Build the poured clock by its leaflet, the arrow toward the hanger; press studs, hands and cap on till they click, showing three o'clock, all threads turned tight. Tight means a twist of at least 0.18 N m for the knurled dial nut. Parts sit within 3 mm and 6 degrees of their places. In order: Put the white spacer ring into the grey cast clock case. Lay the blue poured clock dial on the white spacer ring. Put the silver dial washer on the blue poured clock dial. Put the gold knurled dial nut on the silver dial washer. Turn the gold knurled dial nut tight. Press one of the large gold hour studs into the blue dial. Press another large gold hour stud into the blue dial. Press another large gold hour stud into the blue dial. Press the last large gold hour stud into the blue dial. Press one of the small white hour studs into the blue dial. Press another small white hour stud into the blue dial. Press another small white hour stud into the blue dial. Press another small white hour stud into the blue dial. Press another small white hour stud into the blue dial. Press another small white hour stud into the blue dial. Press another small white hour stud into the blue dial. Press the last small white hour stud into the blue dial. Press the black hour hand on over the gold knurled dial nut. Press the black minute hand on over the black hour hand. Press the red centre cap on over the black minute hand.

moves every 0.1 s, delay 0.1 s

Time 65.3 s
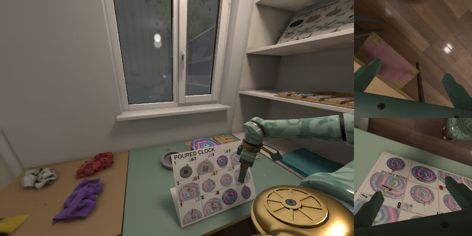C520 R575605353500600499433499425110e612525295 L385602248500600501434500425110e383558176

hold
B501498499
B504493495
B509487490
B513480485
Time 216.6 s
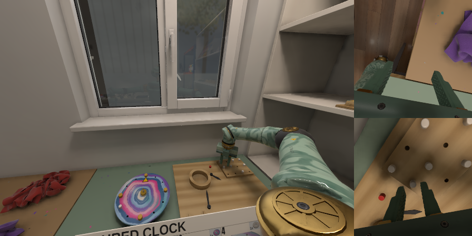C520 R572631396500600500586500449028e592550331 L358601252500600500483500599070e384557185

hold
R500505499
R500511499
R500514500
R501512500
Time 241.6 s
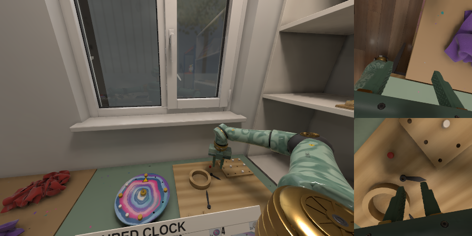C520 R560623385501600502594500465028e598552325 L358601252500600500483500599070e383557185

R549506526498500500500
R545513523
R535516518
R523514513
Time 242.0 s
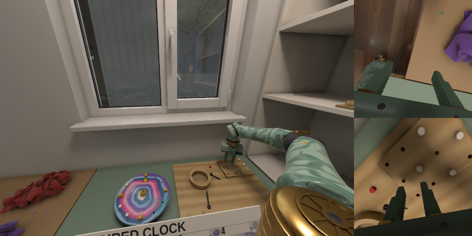C520 R581628396499600499594500465028e595552328 L358601252500600500483500599070e383557185

R512509507
hold
R501500500
hold
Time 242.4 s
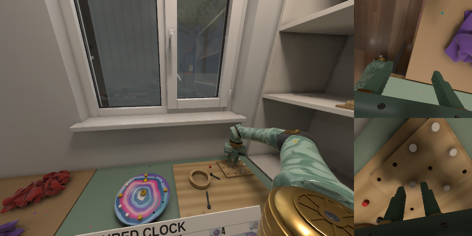C520 R584631398500600500594500465028e593552330 L358601252500600500483500599070e383557185

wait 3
R500500499
hold
R500500500
hold
hold
R499506500
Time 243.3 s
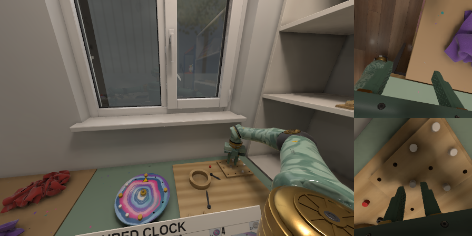C520 R584631398500600500594500465028e593552330 L358601252500600500483500599070e383557185

R499512500
R500513500
R500511500
R500507499
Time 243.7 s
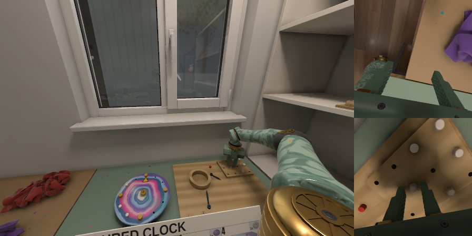C520 R584636398500600499594500465028e591553332 L358601252500600500483500599070e383557185

hold
hold
R500499500500500500479
hold
hold
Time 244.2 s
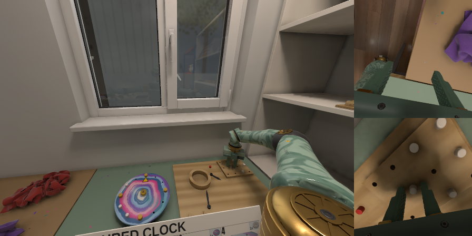C520 R584637398500600499594500465028e591553332 L358601252500600500483500599070e383557185

hold
hold
hold
R500488500
R498477499
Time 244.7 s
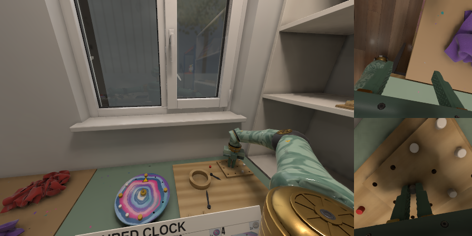C520 R584635398500600500594500465012e591553331 L358601252500600500483500599070e383557185

R486471496
R471472494
R455481492
R444490490
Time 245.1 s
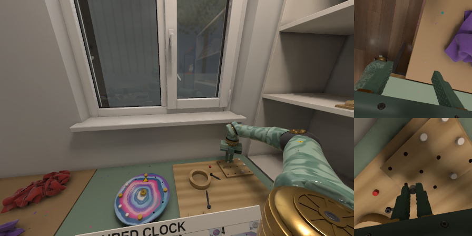C520 R575625397500600500594500465012e594551329 L358601252500600500483500599070e383557185

R440496488
R439499488
R439500488
R439500488
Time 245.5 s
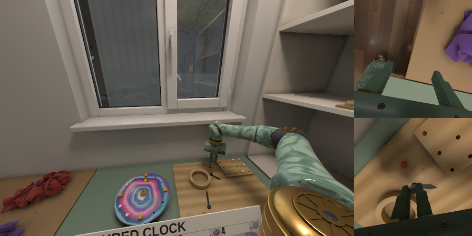C520 R547624391501600500594499465012e588551334 L358601252500600500483500599070e383557185

R439499488e474498518
R440499488500500501500e470495518
R440498489
R440500488
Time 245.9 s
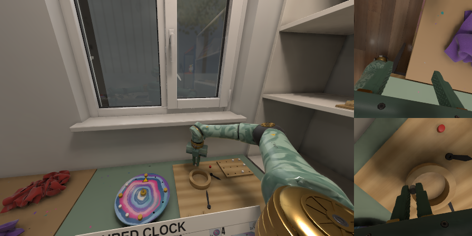C520 R524623387501600500594499465012e579550340 L358601252500600500483500599070e384557185

R439500488
R439500489
R440500488
R440499488500500501500
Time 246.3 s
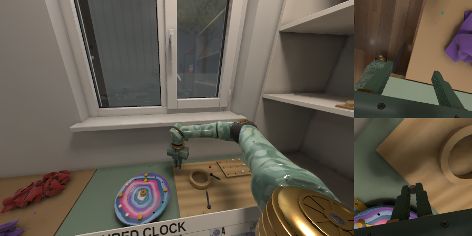C520 R495624381501600500594499465012e556550348 L358601252500600500483500599070e384557185

R440499488
R440500488
R440500488
R441500489
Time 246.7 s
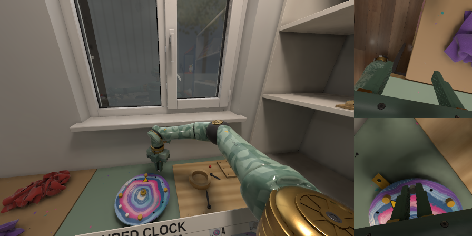C520 R469624376501600499594499465012e534552349 L358601252500600500483500599070e384557185

R445502490
R450504491
R463505493
R476504495
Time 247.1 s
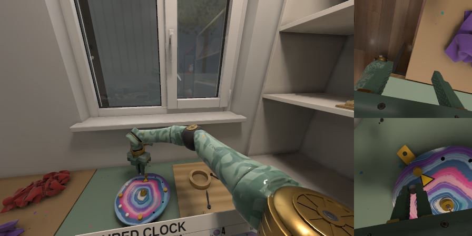C520 R448625372501600499594499465012e513555343 L358601252500600500483500599070e384557185

R489502498
R497500500
hold
hold
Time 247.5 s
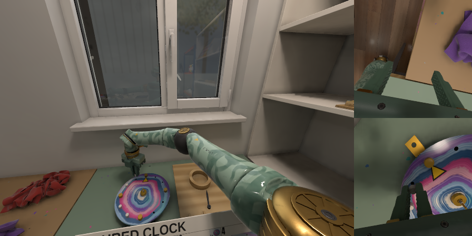C520 R445626372500600500594500465012e509556342 L358601252500600500483500599070e384557185

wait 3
R501499500
hold
hold
R500505499
R499510498500500501500
R499511498
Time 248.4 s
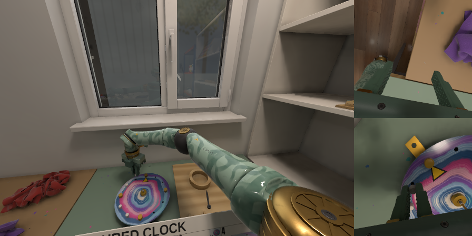C520 R445627372500600500594500465012e509556342 L358601252500600500483500599070e384557185

R499508499
R500507499
R500505500
hold
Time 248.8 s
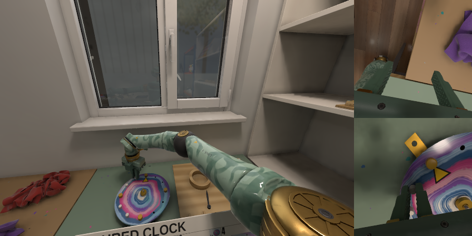C520 R445631371500600500594500465012e509559341 L358601252500600500483500599070e384557185

R501502500
R501500500
hold
R501499500
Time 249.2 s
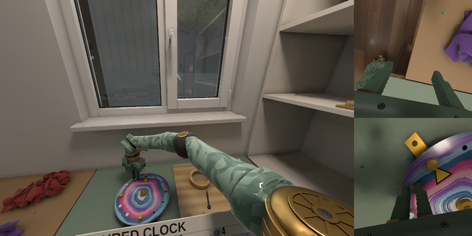C520 R444632372499600500594501465012e509559341 L358601252500600500483500599070e384557185

R501502500
R501505500
R501508500
R501510500
hold
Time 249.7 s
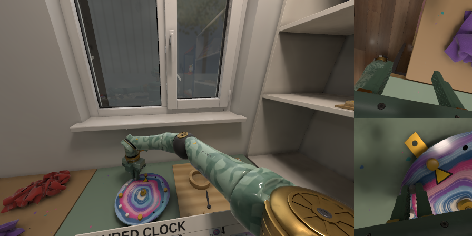C520 R444633372499600500594501465012e508560341 L358601252500600500483500599070e383557185

hold
R502506500
R502502500
hold
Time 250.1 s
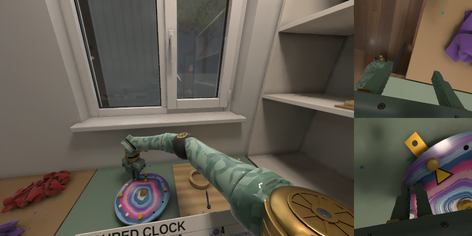C520 R444633372499600500594501465012e508560341 L358601252500600500483500599070e383557185

hold
hold
hold
R500500500500500500500
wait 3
